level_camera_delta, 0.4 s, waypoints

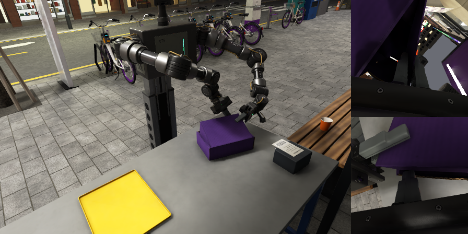R 266 642 1060, 52 81 -28, -80 34 -50, 0. L 287 623 1005, -77 18 -62, 10 -92 -39, 8. Base. Camera 747, -3 50 87, 100 7 0

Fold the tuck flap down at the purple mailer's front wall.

R499504502499500500500 L498512506491500498492 B500500500
